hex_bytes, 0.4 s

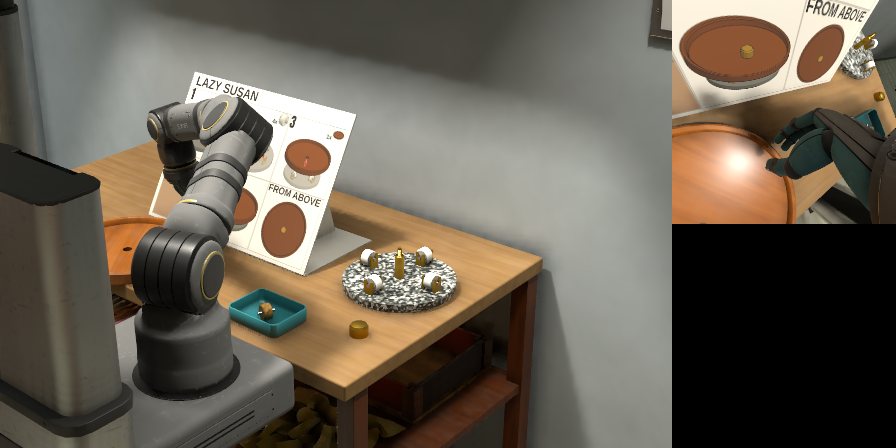R -284 860 1844, -43 89 12, 86 45 -23, 21, tips 12 22 105, 20 56 105, 5 56 105. Base. Camera 917, -1 42 91, 100 1 0

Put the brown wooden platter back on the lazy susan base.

80889293A800800800D638108747E68047CE7F18007DD7F2800800800
